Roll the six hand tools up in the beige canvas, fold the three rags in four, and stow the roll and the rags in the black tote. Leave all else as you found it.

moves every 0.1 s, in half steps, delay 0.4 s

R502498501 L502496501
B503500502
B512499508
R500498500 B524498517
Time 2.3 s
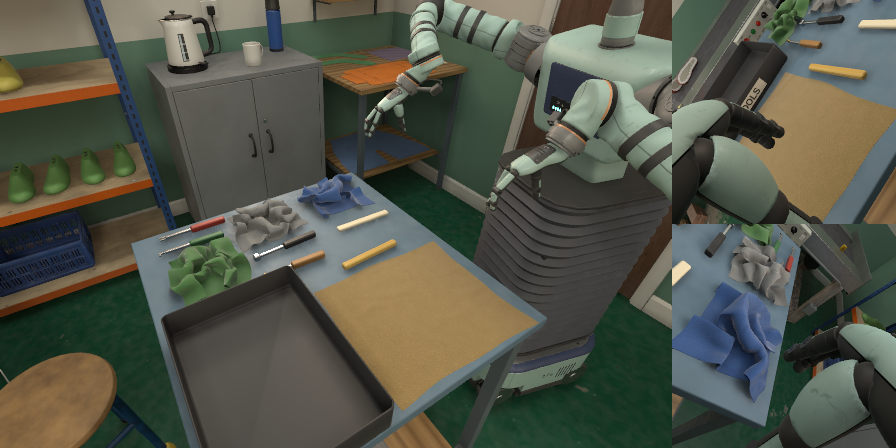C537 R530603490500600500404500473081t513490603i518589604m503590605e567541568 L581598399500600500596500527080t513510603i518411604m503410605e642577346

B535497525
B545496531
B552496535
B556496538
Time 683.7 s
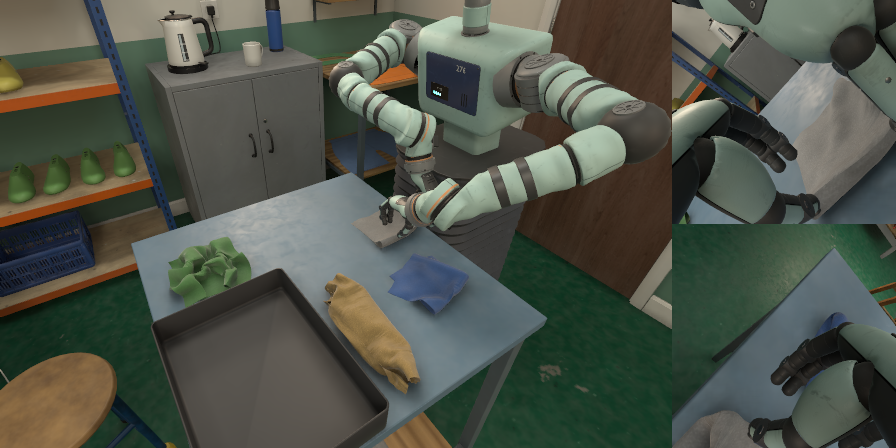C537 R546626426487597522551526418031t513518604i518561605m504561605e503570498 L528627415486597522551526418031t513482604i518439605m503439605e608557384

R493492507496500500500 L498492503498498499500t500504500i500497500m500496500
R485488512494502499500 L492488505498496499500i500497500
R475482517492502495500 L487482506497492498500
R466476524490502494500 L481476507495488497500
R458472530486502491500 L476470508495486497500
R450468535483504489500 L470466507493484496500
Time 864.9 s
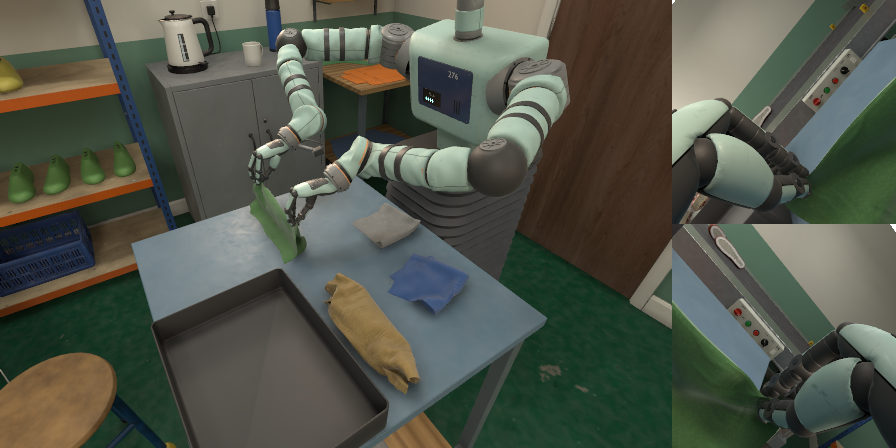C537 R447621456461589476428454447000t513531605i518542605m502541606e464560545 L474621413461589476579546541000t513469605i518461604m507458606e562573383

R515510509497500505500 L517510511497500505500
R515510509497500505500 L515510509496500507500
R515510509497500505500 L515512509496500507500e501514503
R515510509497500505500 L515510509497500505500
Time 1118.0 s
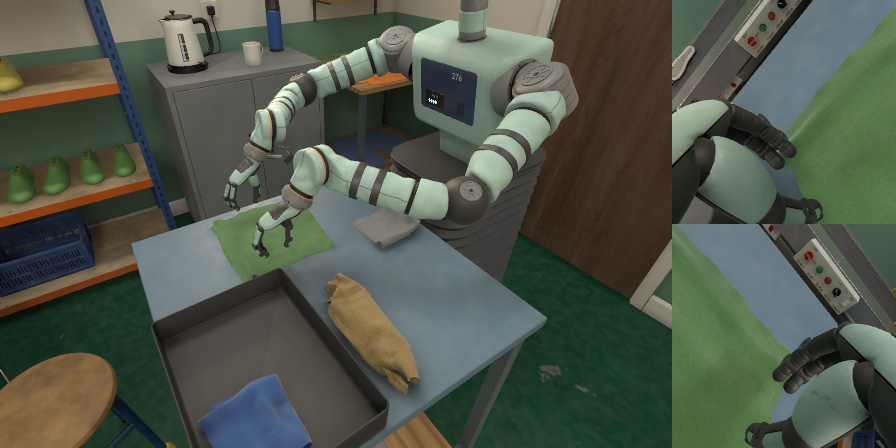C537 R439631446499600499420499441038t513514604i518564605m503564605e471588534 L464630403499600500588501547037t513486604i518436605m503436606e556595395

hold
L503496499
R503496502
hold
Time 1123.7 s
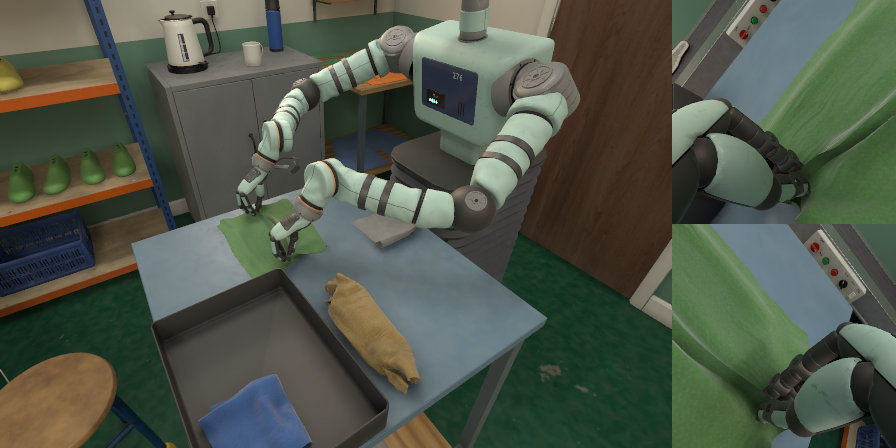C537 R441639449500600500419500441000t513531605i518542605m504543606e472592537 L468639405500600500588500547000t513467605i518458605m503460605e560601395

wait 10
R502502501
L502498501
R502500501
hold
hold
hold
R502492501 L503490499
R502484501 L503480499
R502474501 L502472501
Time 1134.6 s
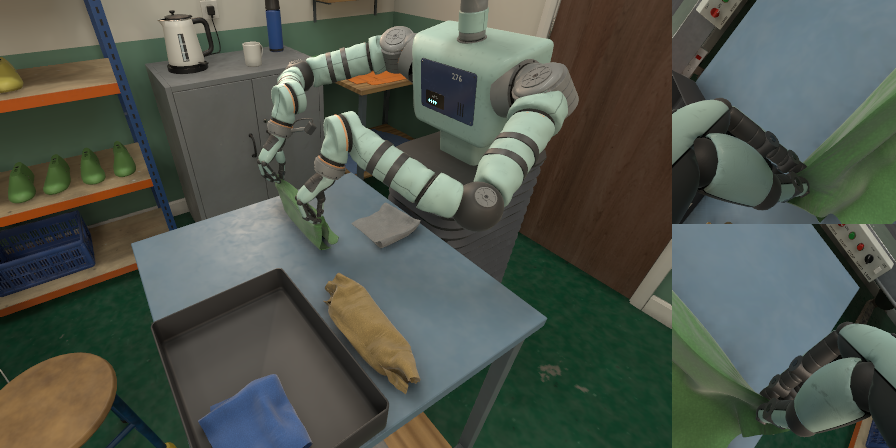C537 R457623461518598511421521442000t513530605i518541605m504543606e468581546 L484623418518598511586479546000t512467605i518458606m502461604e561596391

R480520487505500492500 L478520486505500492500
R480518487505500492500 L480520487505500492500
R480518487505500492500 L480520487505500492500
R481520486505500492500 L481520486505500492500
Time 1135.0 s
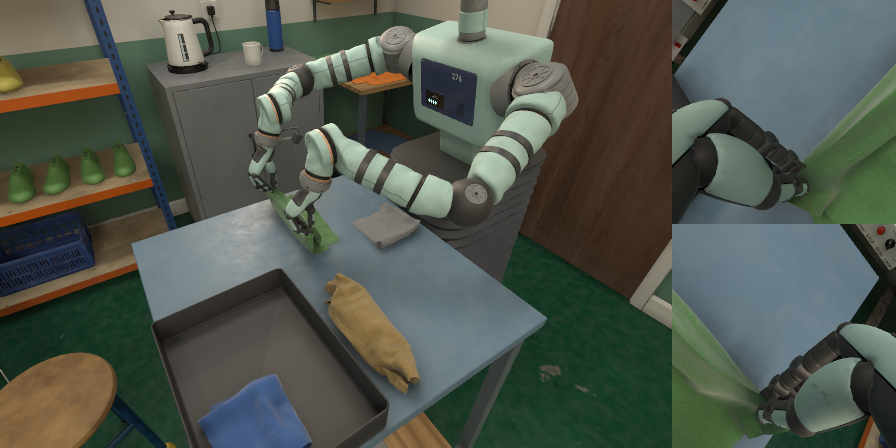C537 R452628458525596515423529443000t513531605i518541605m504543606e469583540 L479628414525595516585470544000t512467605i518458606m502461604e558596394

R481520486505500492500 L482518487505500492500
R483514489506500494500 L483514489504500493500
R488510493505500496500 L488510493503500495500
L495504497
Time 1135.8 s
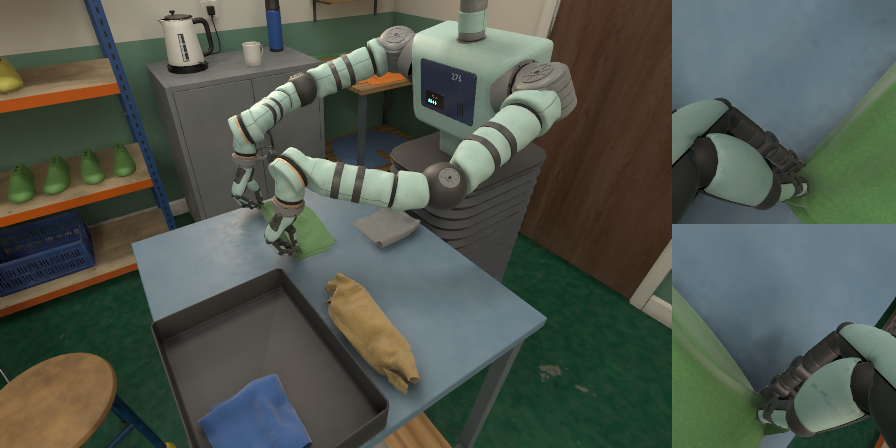C537 R443637453537590523428544447000t513531605i518541605m504543606e471585525 L470637409538590523580456541000t512467605i518458606m502461604e548592402

R502494501t503530486 L503494499t504472486
R500492500t502521491i498490495m500496497 L503490499t503481491i498512494m501502498
R500490500t501504497i500505499m499507499 L500490500t501499498i499495500m501490500
R500490500t500491499i501515500m499515500 L500490500t500512500i499486500m501483501
R500490500t501488500i502517500m500515500 L500490500t500515500i499484499m501484500
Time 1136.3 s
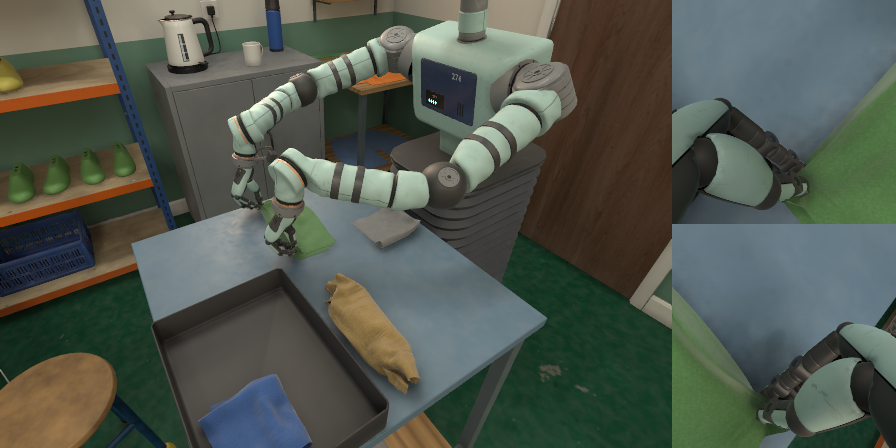C537 R443637453537590523427543447000t513531605i518541605m504543606e472585525 L470637409537590523580456541000t512467605i518458606m502461604e547592403

R501490498t500488501i501513500m500510500 L500490500t500514501m501487501
Rt500494500i500505500m500504500 Lt500506500i500495499m501494500
R500496500t500498500m500501500 L503496499m500498500
L503496499i500501500
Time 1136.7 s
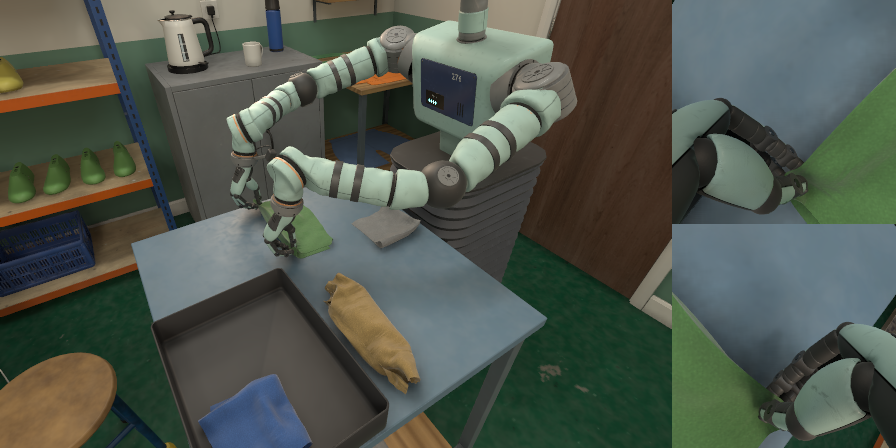C537 R442636453537590523427543447005t513531604i517547605m503550605e471584524 L470636409537590523580456541003t513468604i518452606m503452605e547591403

Ri500499500
hold
hold
hold
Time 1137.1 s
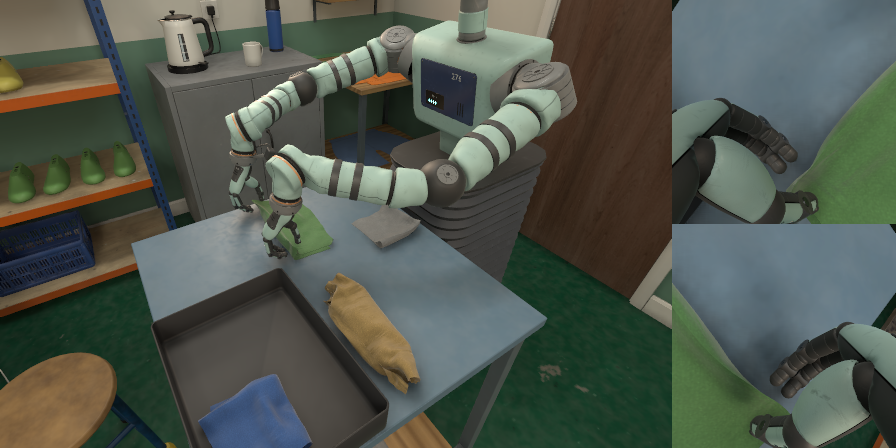C537 R442635452537590523427543447027t513520604i518559605m503559605e471583524 L469635409537590523580456541027t513480604i517441605m504441605e547590403

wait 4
R502486501499500502500 L504488500499500502500
R500478500497500505500 L503478499497500505500
R500470500495500508500 L500470500495500508500
R501466498495500508500 L500466500494500510500
R504468500494500510500 L503468502494498510500
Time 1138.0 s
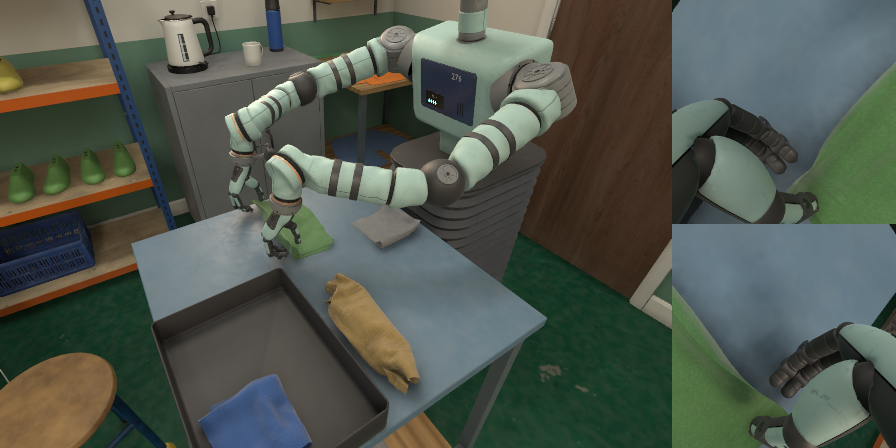C537 R442634452536590523427543446027t513520604i518558605m504559605e471583524 L469634408537590523580457541027t513481604i517441605m503441605e547590402

R510474506493500512500 L511474505494500510500
R524480515492500514500 L524478515492500514500
R536484522489500517500 L537482523489500517500
R544484528488500519500 L546486529488500519500
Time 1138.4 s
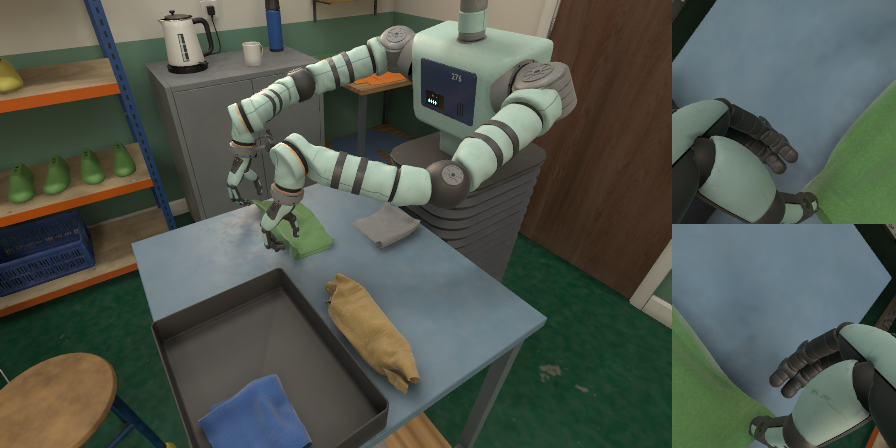C537 R441629452531593520425537445027t513520604i518558605m504559605e470581526 L469629408531593519583464543027t513481604i517441605m503441605e548590400

R550488529488500519500 L548490532488500519500
R550494529489500517500 L548494532489500517500
R548500530490500515500 L548500530490500515500
R549508528493500512500 L544508528493500512500
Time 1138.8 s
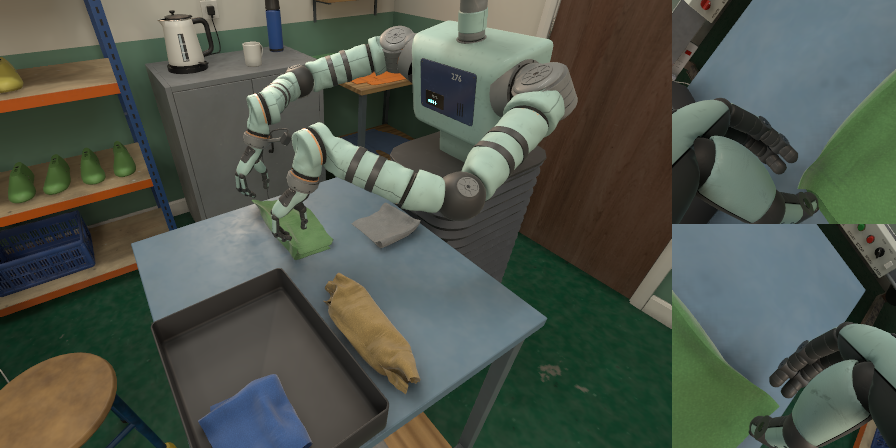C537 R447626455519597512421523443027t513520604i518558605m504559605e469581535 L474625412520597512586477545027t513481604i517441605m503441605e554593395

R547512527495500508500 L542512526495500508500
R541512525496500507500 L539514524496500507500
R536512522497500505500 L534512521497500505500
R527508517498500503500 L524508515498500503500
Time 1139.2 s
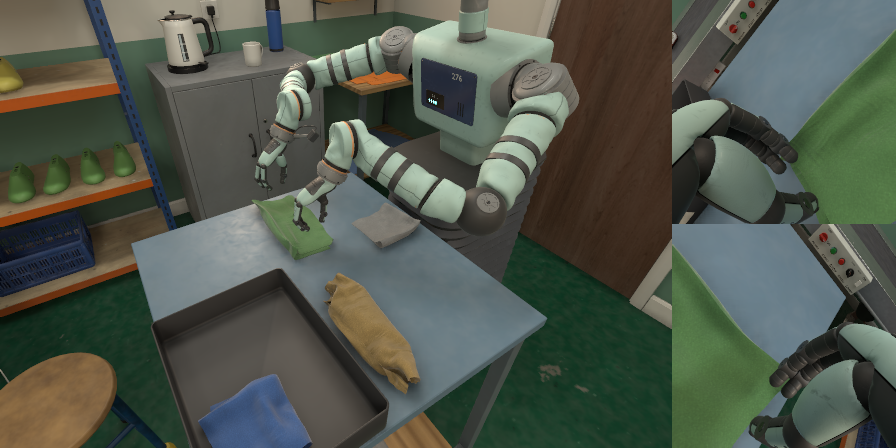C537 R458626462505600503419506442027t513520604i518558605m504559605e469584549 L485626419505600503588494547027t513481604i517441605m503441605e565600391

R519504512498500503500 L517504511498500503500
hold
L503498502
R503498499
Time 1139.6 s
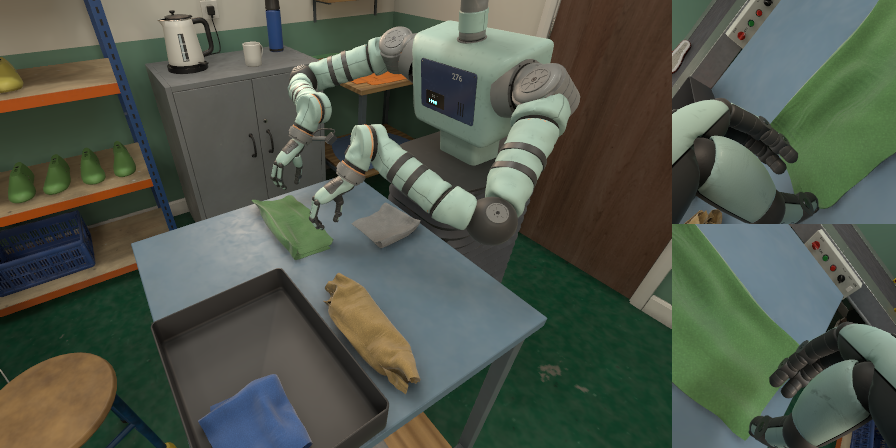C537 R465629466501600501419501441027t513520604i518558605m504559605e470587553 L491628423501600501588499547027t513481604i517441605m503441605e569604390

hold
hold
hold
R497504498499500502500 L498504496499500502500
R493512493498500503500 L493512493498500503500
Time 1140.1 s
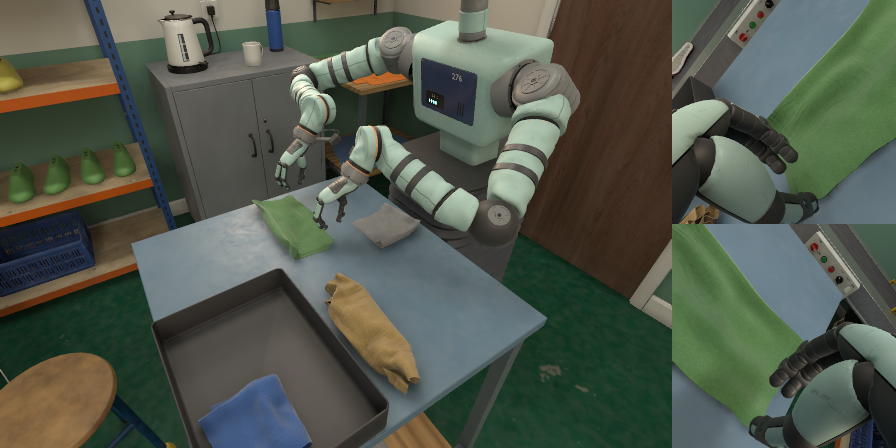C537 R466629467500600500419500441027t513520604i518558605m504559605e471588555 L493629424500600500588500547027t513481604i517441605m503441605e570605390

R489518491498500503500 L486518492497500505500
R486520489497500505500 L485520490497500505500
R489518491497500505500 L488520493500500504500
R494516494 L492518495500500504500
R498516499 L497514498
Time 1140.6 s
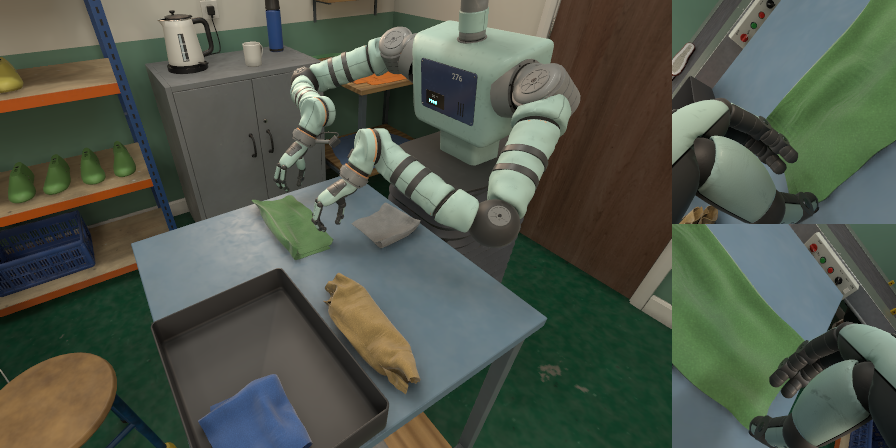C537 R465631466499600499419499441027t513520604i518558605m504559605e471589554 L492631423499600499588501547027t513481604i517441605m503441605e571605390

R500514500499500502500 L500514500
R501512498 L503512499
R503512499 L502510501
R502506501 L502506501
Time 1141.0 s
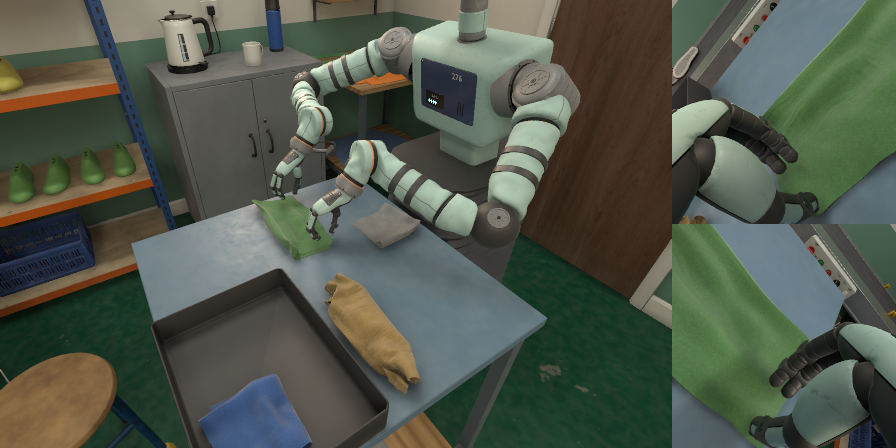C537 R463636464496600498419496441027t513520604i518558605m504559605e472592553 L488636421496600498588505547027t513481604i517441605m503441605e572607391

hold
Lt501496500i500502500m500501500
Lt501490498i500506499m500503499
Rt500502500i500498500m500497500 Lt502483496i500510498m500506499
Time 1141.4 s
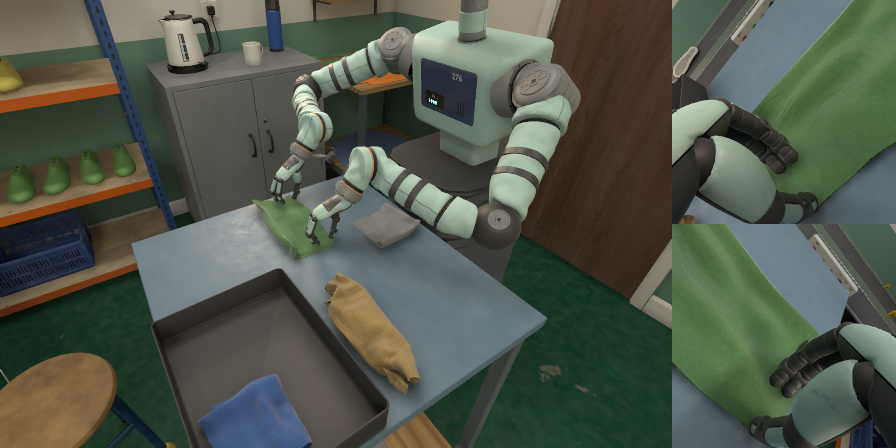C537 R462639464496600497419495441027t512520604i518558605m504559605e473594553 L488639421495600498588505547027t513481604i517441605m503441605e572608392

R500502500t500504500i500496500m500495500 L500498500t502477492i500514496m500509498
R498502499i500496500m500495500 L498498499t502481493i500512496m500508498
R498502499t500504500i500495500m500495500 L497496498t501487494i500510496m501507498
R498502499t500504500i500495500m500495500 L497496498t501487494i499511496
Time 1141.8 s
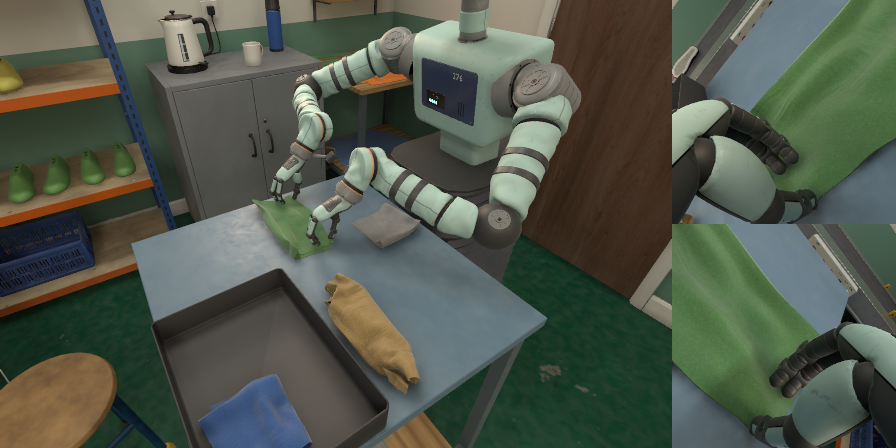C537 R462639464496600497419495441026t513520604i518558605m504559605e473594553 L488639421495600498588505547021t513477604i517444605m503442605e573608392

R498502499i500495500m500495500 Li499512496m500505499
R498502499t500504500i500495500m500495500 L498498499t501486494m500506499
R497502498t500505500i500495500m500495500 L497498498i499513495m500506498
R498502496t500505500i500494500m500494500 L497498498t501484493i499514495m500507498
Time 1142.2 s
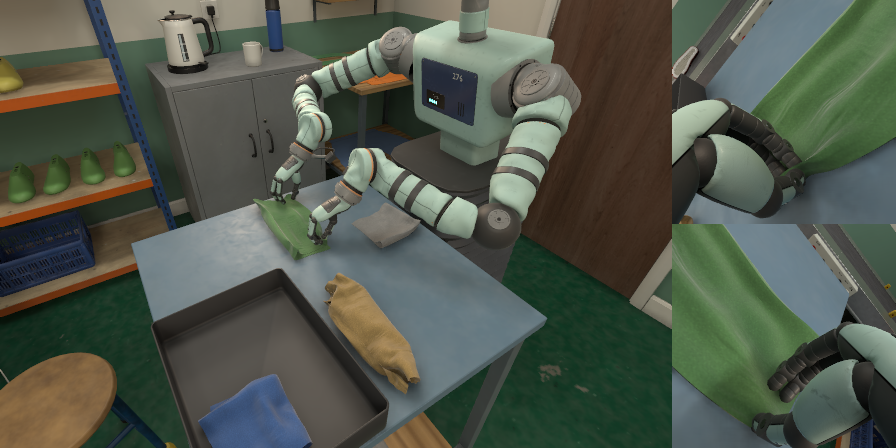C537 R462639464496600497419495441019t512523604i518554605m504554605e473594553 L488639421495600498588505547000t514463600i518451603m503450603e572608392

Rt500506500i500494500m500494500 L498498499i499515494
R498502499t501502500i500493499m500494500 L498498499
R497502498i500492497m500494499 L497498498t502483492i500516494m501507497
R497504498t501509498i499493498m500498499 L497500498
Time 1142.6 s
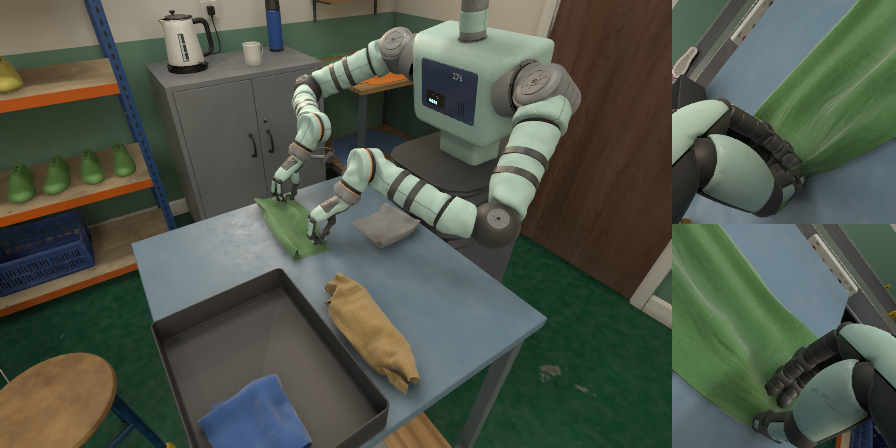C537 R461639463496600497419495441012t512524605i518549606m504548606e473594553 L487639420495600498588505547000t514463601i517451604m504451604e572608392

R498504499t502521494i499489496m500496497 L497500498t502482491i500516493
R498504499t504529489i498485493m501494496 Lt501481491m500508497
R498502499t505530487i497483491m501492495 Lm500508496
Ri497484491m501490495 L500498500
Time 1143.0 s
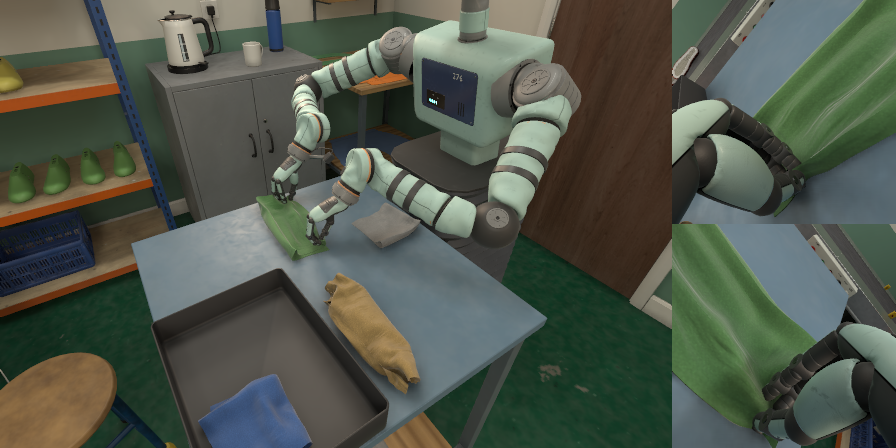C537 R461639463496600497419495441006t512523606i518542605m503541605e473594552 L486639420495600498588505547000t514463602i518452605m504452605e571608392

R502500501 Li497516493
Rt506528487 Lm500508496
L502498501
Lt499480490i493514494m500507497
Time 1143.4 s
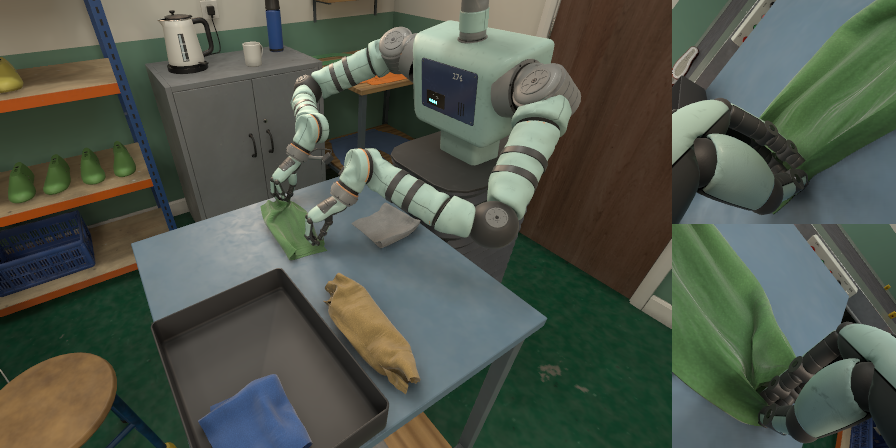C537 R460639462496600497419495441000t511529604i518539604m504542605e473594552 L485639420495600498588505547000t515463602i520452605m504452605e571607392

hold
hold
Lm501506498
R501498503 L503496499i493513494
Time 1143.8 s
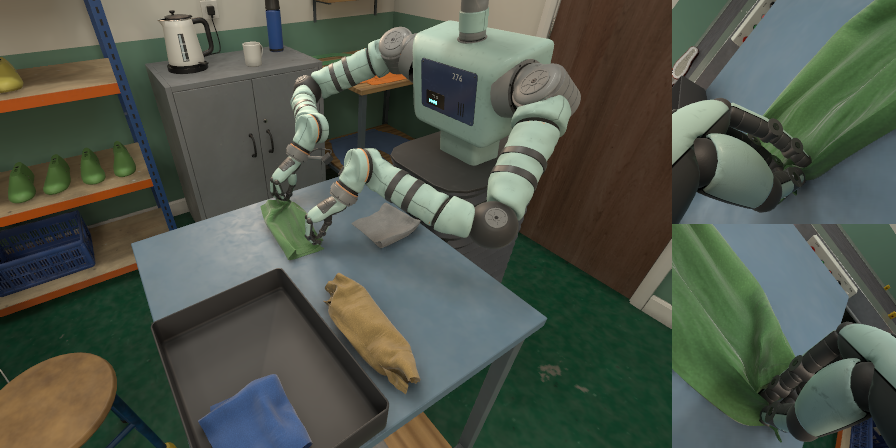C537 R460639462496600497419495441000t510531604i518539604m502541605e473594552 L485639420495600498588505547000t514461601i524456604m503456603e571607392

R499492502 L501490498
R498486499 L498484499t502482491
R497478498 L497478498
R497472498 L498474496
R497472498 L496472495i493514494m500507497
R497474498 L496472495t502482490
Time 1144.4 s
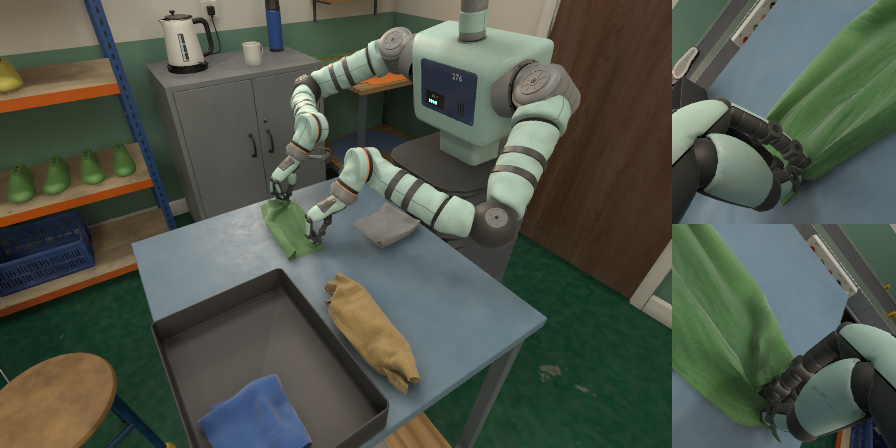C537 R460638462496600497419495441000t510531604i518539604m502540605e473593552 L485638419495600498588505547000t513460601i523456604m504456604e571607392

R497476498 L498476496i493515493
R497482498 L498482499t503481490
R498490499t506525488i497483491 L500490500
Lt503481490
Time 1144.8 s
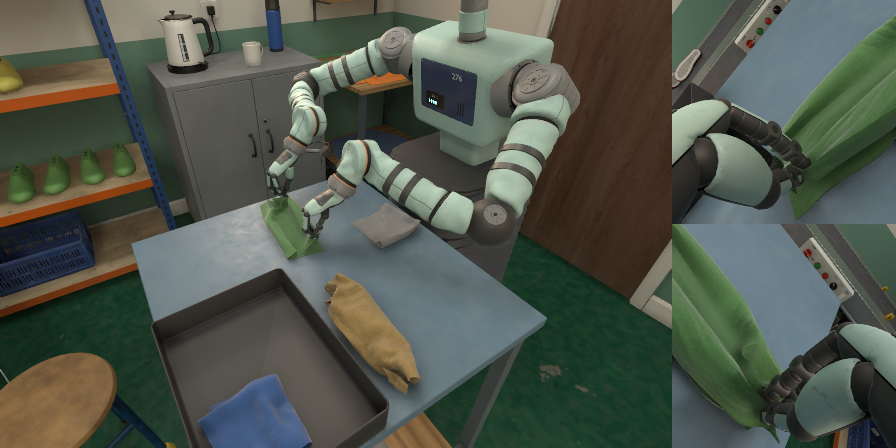C537 R458633461496600497419495442000t510531604i518539604m502540605e472591551 L484633419495600498588505547000t513460602i522455605m503456604e569605391

R502496501
Rt506525488m502493496 Lm501507496
hold
hold
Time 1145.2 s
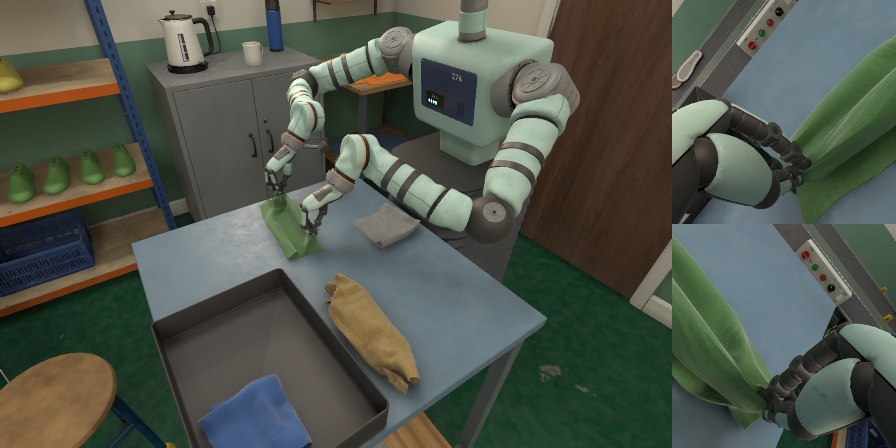C537 R458630461496600497419495441000t510534603i518539605m503538604e471589551 L483630418495600498588505547000t513460602i523456605m503456604e568604391

Ri497483490
hold
R503502502
R503508502i497482490m502492495
R503512502
R504516500
R504518500
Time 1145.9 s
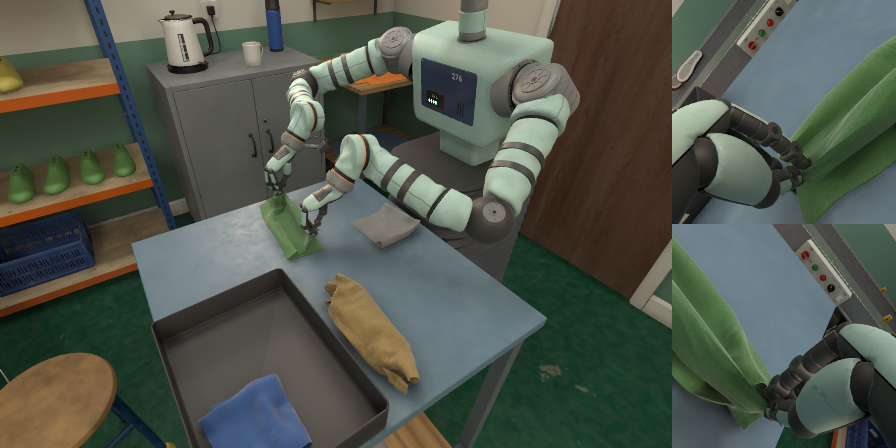C537 R458631461496600497419495441000t510535603i518540605m503538604e471589551 L483630418495600498588505547000t513460602i523456605m503456604e568604391

R502516501
R502514501
R503512502
R503506502
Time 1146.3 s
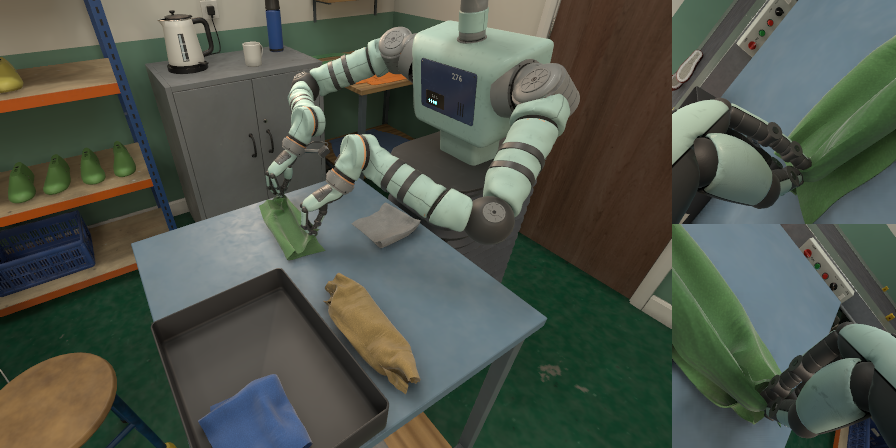C537 R458634461496600497419495441000t509535603i518540605m502538604e472591551 L483630418495600498588505547000t513460602i523456605m503456604e568604391

R502502501 L503496499
hold
hold
hold
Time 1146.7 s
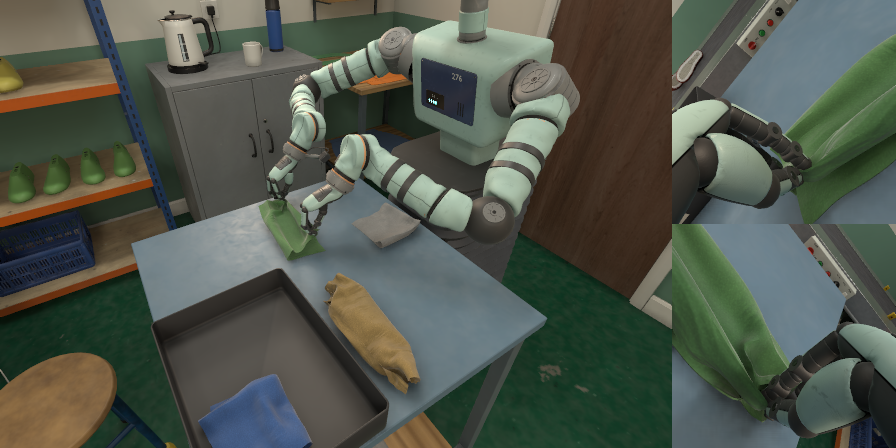C537 R458637461496600497419495441000t509535603i518539605m502538604e473593551 L483630418495600498588505547000t513460602i523456605m503456604e568604391

R503496502m502492496
Rt505516493i498489495m502497498
R505494503t504500499i500506500m500508500
R504494505t503487501i500517501m500515500
R504494505t504484502i500519501m500516501
R505494503t503485501i499517499m500515500
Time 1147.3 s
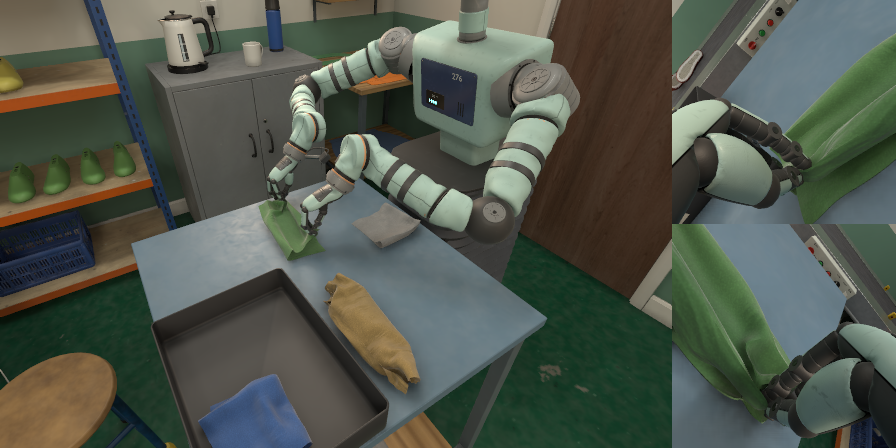C537 R458637461496600497419495441000t509535603i518539605m503539605e473593551 L483630418495600498588505547000t513460602i523456605m503456604e568604391

R504494500t501493501i498511499m500508500
R504494500t500498500i499502500m500503500
hold
Ri501496501m500499500
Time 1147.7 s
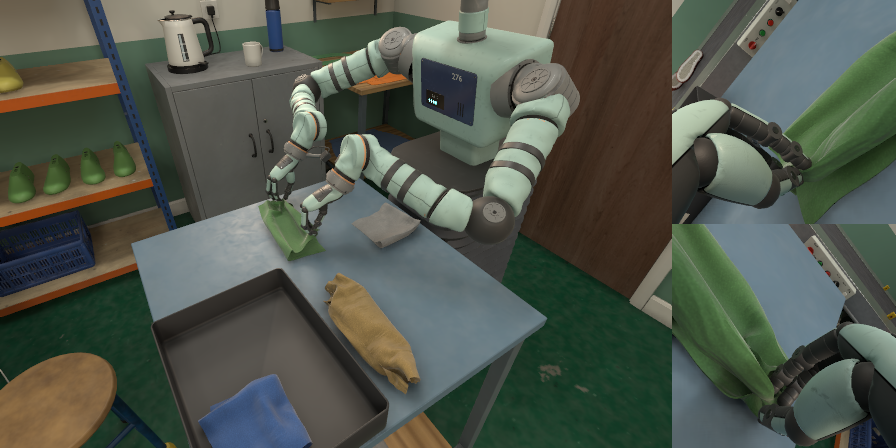C537 R459637462496600497419495442014t512526604i518553606m503552605e473593552 L483630418495600498588505547000t513460602i523456605m503456604e568604391

hold
hold
hold
R503492502
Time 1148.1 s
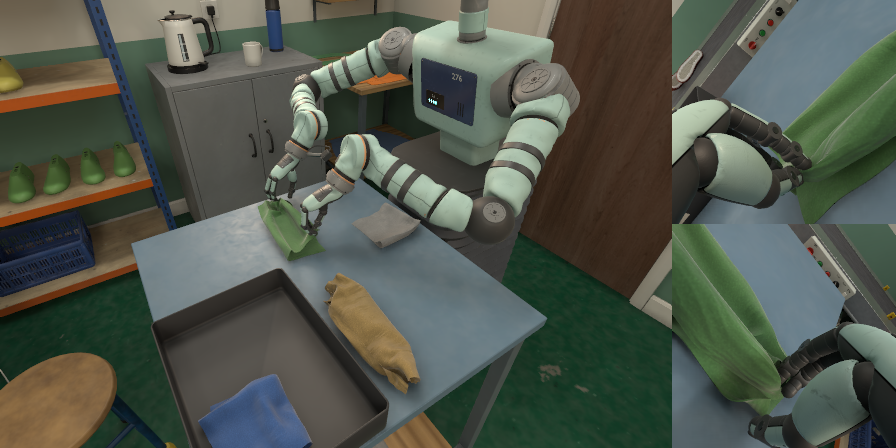C537 R459637462496600497419495441028t513519605i517561605m503559605e473593552 L483630418495600498588505547000t513460602i523456605m503456604e568604391

R507484504
R507478504
R507478504
R508480503
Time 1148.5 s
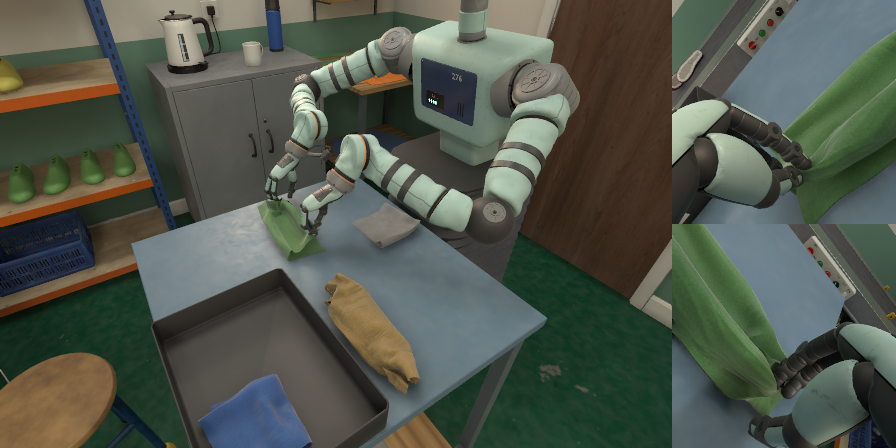C537 R459636462496600497419495441027t513519604i518558606m503559605e473593552 L483630418495600498588505547000t513460602i523456605m503456604e568604391

R506482501
hold
hold
R502496501
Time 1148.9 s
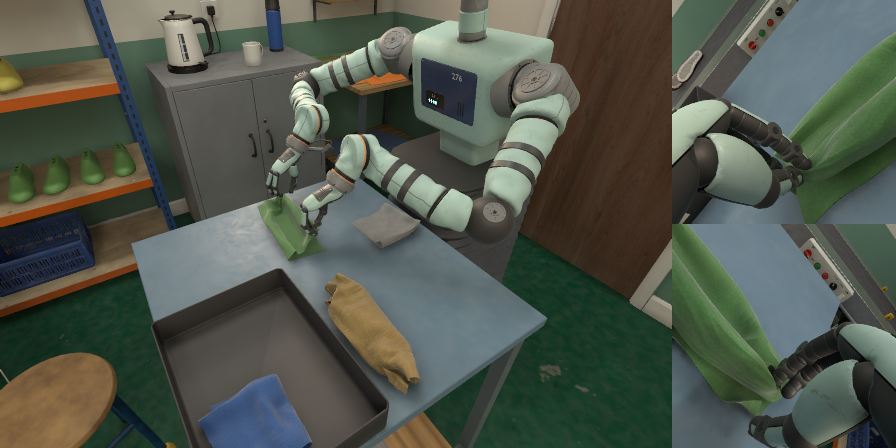C537 R461633463496600497419495441027t513519604i518558606m503559605e472591552 L483630418495600498588505547000t513460602i523456605m503456604e568604391

hold
Rt500502500i500495499m500497500
R500498500t500505500i500493499m500495500
R498498499i500494500m500495500
R498498499t500505500i500496500m500495500
R498496496t500504500i500495500m500495500
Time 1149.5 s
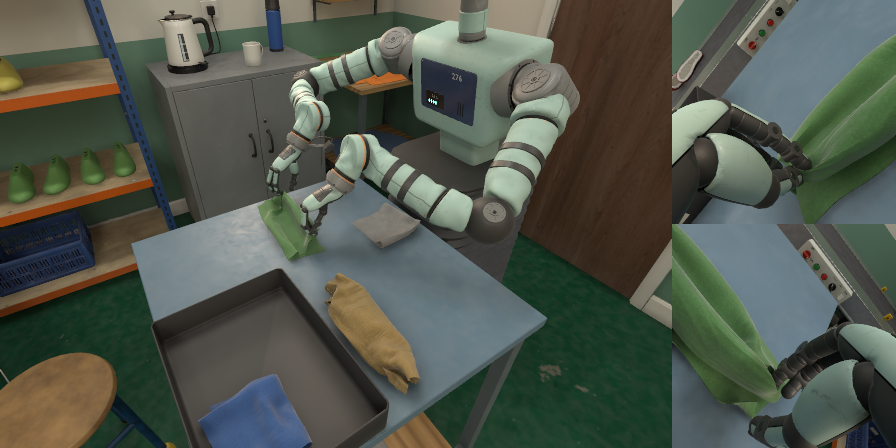C537 R461631463496600497419495441026t513520604i518558606m503558605e472591552 L483630418495600498588505547000t513460602i523456605m503456604e568604391

R498496496t499504500i500494500m500495500
R498498499t499504500i500495500m500495500
R498498499t500505500i500494500m500495500
R498498499t500505500i500494500m500495500
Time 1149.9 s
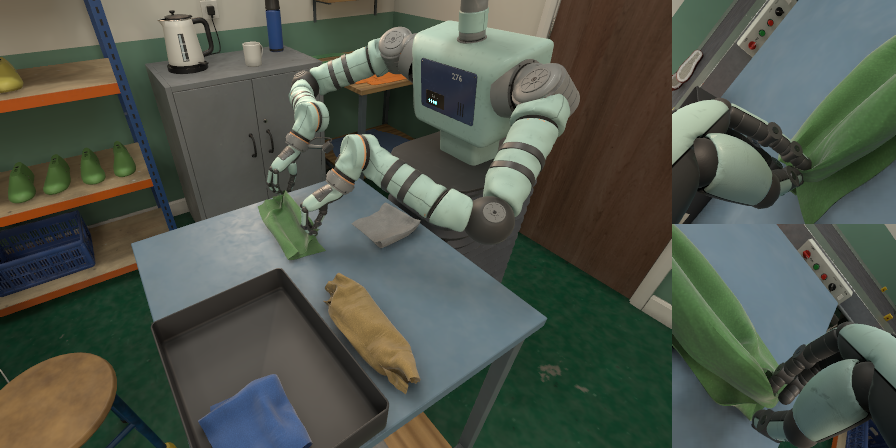C537 R460631462496600497419495441014t513525604i518551605m503552605e472591552 L483630418495600498588505547000t513460602i523456605m503456604e568604391

R499496497t500505500i500494499m500495500
R498496496t500505500i499494498m500495500
R497498498t500506500m500495500
R498498499t500507500m500496500
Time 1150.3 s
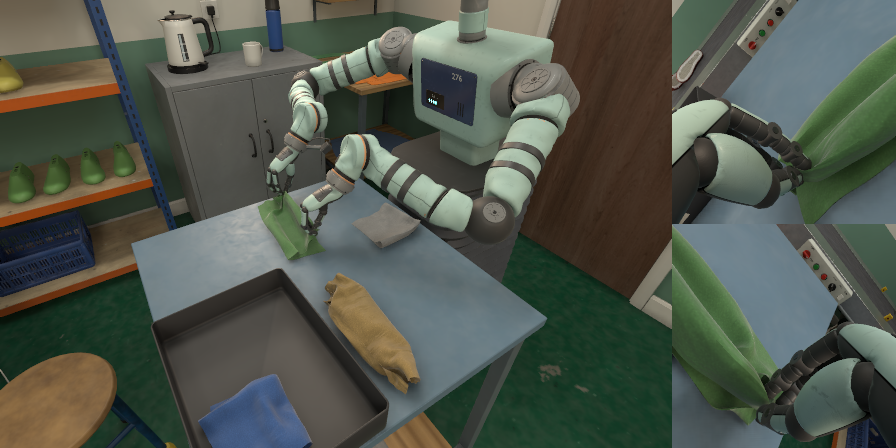C537 R459631462496600497419495441003t513530605i518545606m503546605e472591552 L483630418495600498588505547000t513460602i523456605m503456604e568604391

Rt501506498m500498499
Rt502512496i499491497m501497498
Rt502519493i498487494m501494497
Rt502520493i498487494
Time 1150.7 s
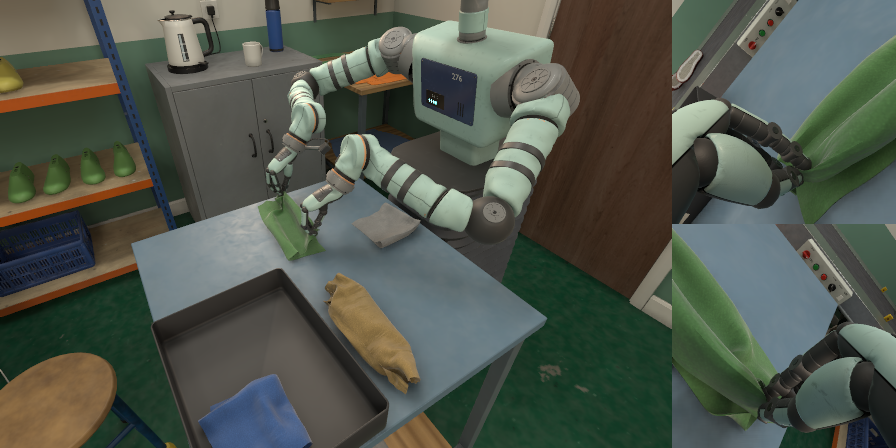C537 R458632461496600497419495441000t512532606i518543606m503540606e472591551 L483630418495600498588505547000t513460602i523456605m503456604e568604391

hold
Ri495490495
hold
Ri494491496
